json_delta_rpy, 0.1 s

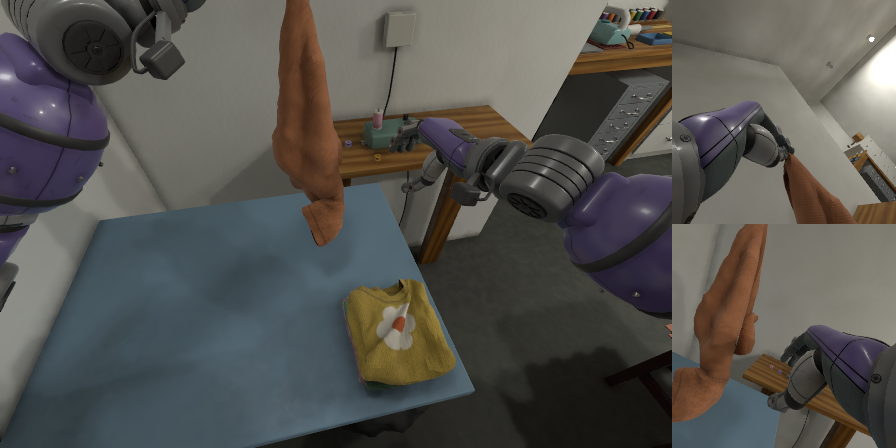R 566 -43 242, 35 44 -83, 80 31 51, 55, tips 15 12 125, 21 82 125, 4 82 125, -12 82 122. L 570 120 483, 72 -54 -42, -33 26 -91, 0, tips 12 -48 122, 22 -48 125, 3 -47 126, -13 -47 122. Base. Head 8 48. Camera 152 11 544, 66 9 -74, 14 -99 0

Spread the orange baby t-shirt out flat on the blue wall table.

{"right": {"position": {"x": 2.5, "y": -0.8, "z": 0.0}, "rotation": {"roll": 0.1, "pitch": 0.4, "yaw": 0.2}}, "left": {"position": {"x": 1.0, "y": -0.2, "z": -0.6}, "rotation": {"roll": -0.2, "pitch": -0.2, "yaw": -2.3}}}
